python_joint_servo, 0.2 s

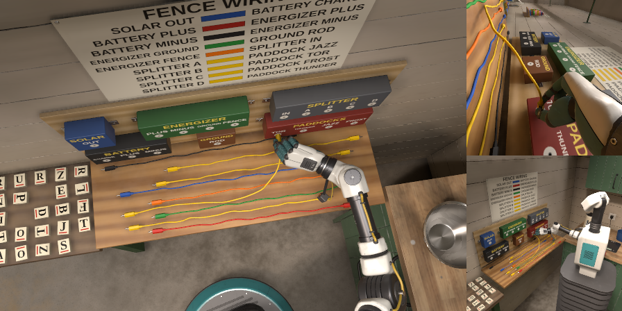R joints 15 44 82 121 -47 -125, 587 -356 103, 89 15 -42, 9 86 50, 2, tips 16 35 124, 16 60 126, 7 44 67, -10 41 60, -21 41 54. Torso joints 428. Base. Camera 288 -89 1293, 25 -10 -96, -37 -93 0
arm.servo_j([0.267, 0.776, 1.426, 2.119, -0.814, -2.175])
arm.gripper.move(0.002)
arm.move_thumb(0.016, 0.035, 0.124)
arm.move_index(0.016, 0.060, 0.126)
arm.move_middle(0.007, 0.044, 0.067)
arm.move_ring(-0.010, 0.041, 0.060)
arm.move_little(-0.021, 0.041, 0.054)
torso.move(0.428)
base.move(0.000, 0.000, 0.000)

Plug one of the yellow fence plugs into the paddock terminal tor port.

arm.servo_j([0.260, 0.781, 1.432, 2.126, -0.810, -2.176])
arm.gripper.move(0.000)
arm.move_thumb(0.017, 0.039, 0.123)
arm.move_index(0.016, 0.057, 0.125)
